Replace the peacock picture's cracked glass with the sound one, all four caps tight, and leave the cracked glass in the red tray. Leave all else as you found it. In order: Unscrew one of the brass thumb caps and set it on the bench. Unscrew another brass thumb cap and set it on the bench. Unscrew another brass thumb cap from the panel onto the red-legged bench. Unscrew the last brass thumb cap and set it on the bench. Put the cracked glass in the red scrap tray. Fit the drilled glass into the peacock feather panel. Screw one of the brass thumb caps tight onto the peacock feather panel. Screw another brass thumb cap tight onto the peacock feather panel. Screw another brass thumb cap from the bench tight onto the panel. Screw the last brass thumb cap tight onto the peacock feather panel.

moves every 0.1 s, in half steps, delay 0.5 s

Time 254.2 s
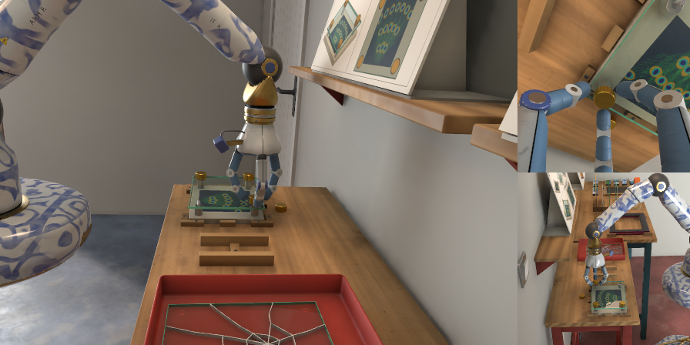C517 R504571447501600500470501595035t500474647i522512646m478512647e439467422

R500500500500382500500
R500500500500390500500e512514463
R498498501500430500500
hold
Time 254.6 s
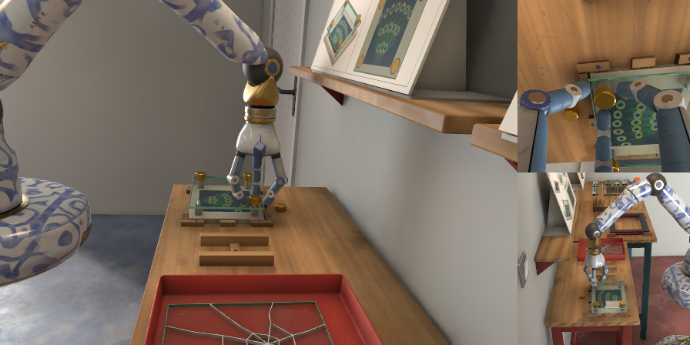C517 R504572447501600499408501539035t500474647i522512646m478512647e441468417

R500500500
hold
hold
R500500500500500500500
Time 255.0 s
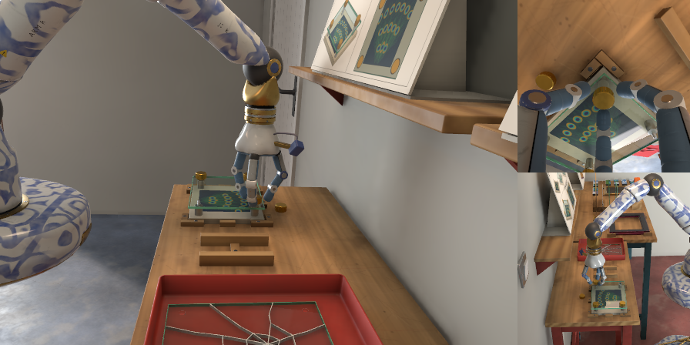C517 R504572447501600499406500465035t500474647i522512646m478512647e443471409

Rt500505500i496498500m505498500
Re502506489
Rt500505500m505497500
R500500500500502500500t500505500i496498500m505497500e504506488
Rt500505500i496498500m505497500e505504489
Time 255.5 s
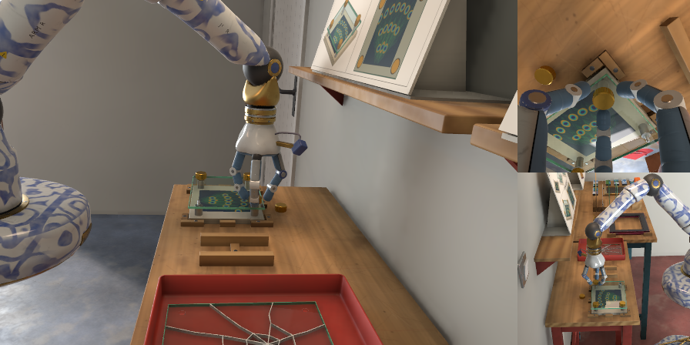C517 R504572447501600499411500455035t500474647i522512646m478512647e443471408

Rt500505500i496498500m501500499
R500500500500514500500t500500499i496498500m500500499
R500502500500540500500t500504498i496497498m507495497
R500500500500570500500t500510495i489493494m515490493
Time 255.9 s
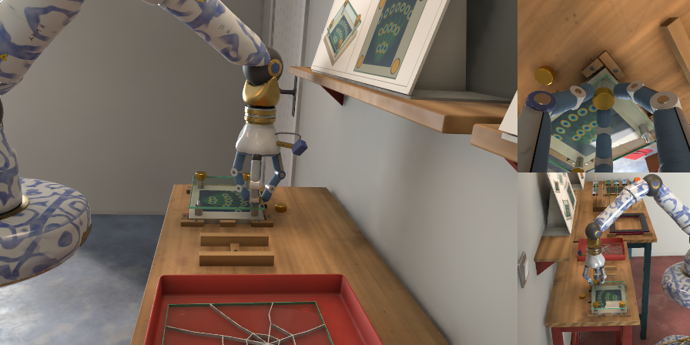C517 R504572447501600499411501455026t500479647i519511646m482511647e444472407

R500500500500598500500t500513495i486493492m517489491
R500500500500612500500t500513494i485493491m517489490
R500500500500618500500t500514493i483492490m518488489
R500500500500618500500t500515493i481491489m520486488
